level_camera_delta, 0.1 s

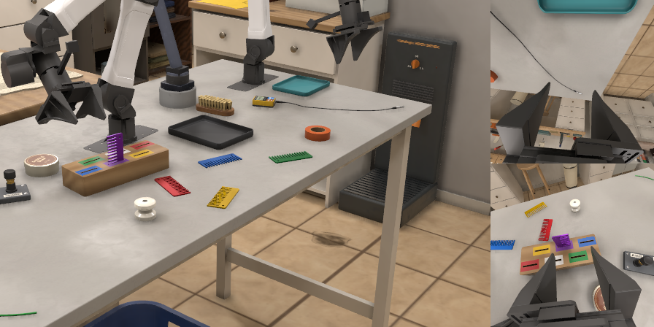R -306 495 1425, 50 62 -60, -72 -8 -69, 64. L 295 511 2017, 22 94 -28, 71 4 70, 75. Camera 626, 1 38 92, 100 -3 0

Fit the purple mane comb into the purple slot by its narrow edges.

R495484513502498499500 L500500500
